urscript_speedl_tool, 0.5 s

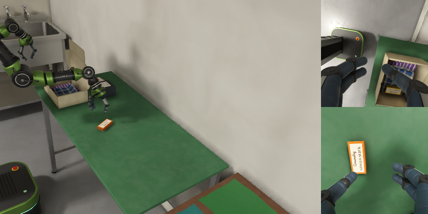R -294 967 1510, -1 100 1, -92 -1 39, 65, tips 0 -42 145, 12 40 146, -12 40 146. L -833 817 1865, -1 100 -1, 75 1 66, 27, tips 0 22 145, 12 -22 146, -12 -22 147. Base. Camera 1071, 4 52 85, 100 -9 0

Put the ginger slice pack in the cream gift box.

speedl(in_tool([0.009, -0.056, 0.026, 0.00, -0.01, 0.11]), a=5) # right
rq_move(123) # right
set_thumb([0.000, 0.000, 0.000]) # right
set_index([0.000, 0.000, 0.000]) # right
set_middle([0.000, 0.000, 0.000]) # right
speedl(in_tool([-0.001, 0.000, 0.000, 0.00, 0.00, 0.00]), a=5) # left
rq_move(200) # left
set_thumb([0.000, 0.000, 0.000]) # left
set_index([0.000, 0.000, 0.000]) # left
set_middle([0.000, 0.000, 0.000]) # left
set_base([0.000, 0.000, 0.000])
